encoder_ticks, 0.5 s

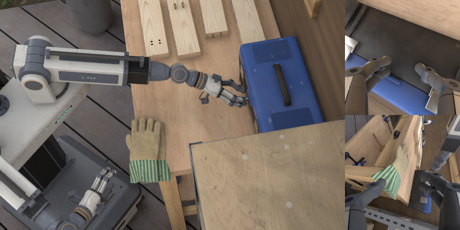R joints 3 72 16 67 -95 -110, 429 36 968, -15 93 -34, -5 34 94, 60, tips 0 -39 145, 12 38 146, -12 38 146. L joints 37 77 53 47 -15 -115, 620 544 983, 83 39 -39, -54 74 -41, 43, tips 0 31 144, 12 -28 146, -12 -30 146. Torso joints 673. Camera 1050 -246 2496, -34 34 -88, 80 59 -8
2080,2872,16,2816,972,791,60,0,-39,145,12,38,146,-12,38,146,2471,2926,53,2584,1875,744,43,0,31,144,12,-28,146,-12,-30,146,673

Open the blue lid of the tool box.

2080,2871,17,2816,972,790,60,0,-40,145,12,38,146,-12,38,146,2486,2923,62,2759,1858,610,45,0,32,145,12,-31,147,-12,-30,146,673
